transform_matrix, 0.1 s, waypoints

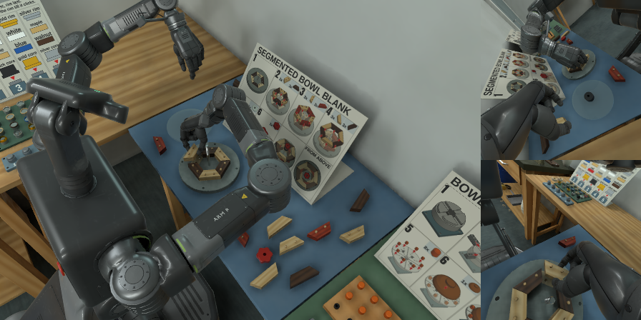R 364 136 58, -22 -18 -96, -47 88 -6, 11, tips 15 28 124, 15 64 125, 6 45 62, -10 43 56, -22 42 51. L 486 344 164, 0 0 -100, 1 100 0, 22, tips 15 -21 124, 15 -72 125, 6 -44 74, -10 -40 66, -21 -39 60. Base. Camera 59 -530 931, 36 50 -79, 80 -59 -1
right matrix: -0.855 -0.467 -0.224 0.364 -0.434 0.882 -0.185 0.136 0.284 -0.061 -0.957 0.058; gripper: 0.011; thumb: 0.015 0.028 0.124; index: 0.015 0.064 0.125; middle: 0.006 0.045 0.062; ring: -0.010 0.043 0.056; little: -0.022 0.042 0.051
left matrix: -1.000 0.007 -0.003 0.486 0.007 1.000 0.005 0.344 0.003 0.005 -1.000 0.164; gripper: 0.022; thumb: 0.015 -0.021 0.124; index: 0.015 -0.072 0.125; middle: 0.006 -0.044 0.074; ring: -0.010 -0.040 0.066; little: -0.021 -0.039 0.060
base: 0.000 0.000 0.000

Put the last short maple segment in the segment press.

right matrix: -0.851 -0.476 -0.222 0.366 -0.440 0.877 -0.191 0.134 0.286 -0.065 -0.956 0.053; gripper: 0.000; thumb: 0.017 0.044 0.119; index: 0.017 0.049 0.120; ring: -0.010 0.044 0.055
left matrix: -1.000 -0.007 -0.004 0.486 -0.007 1.000 0.001 0.344 0.004 0.001 -1.000 0.164; index: 0.016 -0.072 0.125; ring: -0.010 -0.040 0.065; little: -0.021 -0.039 0.059
